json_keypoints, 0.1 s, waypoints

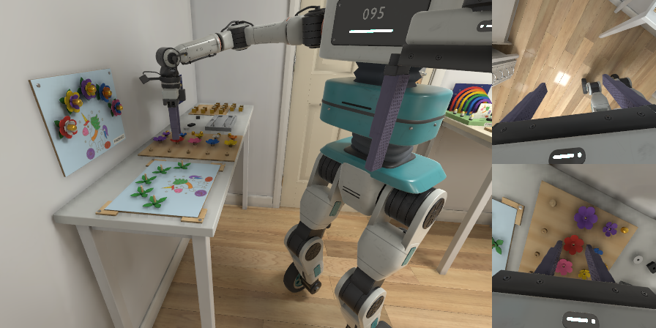R 444 -501 48, 0 0 -100, -40 -92 0, 53. L 386 275 217, 0 0 -100, 0 -100 0, 128. Base. Camera 686 353 352, -49 -75 -45, -84 54 2
{"right": {"points": [443.9, -501.2, 167.8, 458.6, -467.5, 47.9, 429.6, -534.7, 47.8]}, "left": {"points": [385.4, 275.1, 336.9, 385.6, 201.1, 216.8, 385.4, 349.1, 216.9]}, "base": [0.0, 0.0, 0.000]}

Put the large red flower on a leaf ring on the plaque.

{"right": {"points": [444.4, -500.2, 155.9, 459.1, -466.2, 36.0, 431.2, -533.8, 35.7]}, "left": {"points": [386.1, 274.7, 337.2, 386.2, 200.7, 217.2, 386.0, 348.7, 217.2]}}
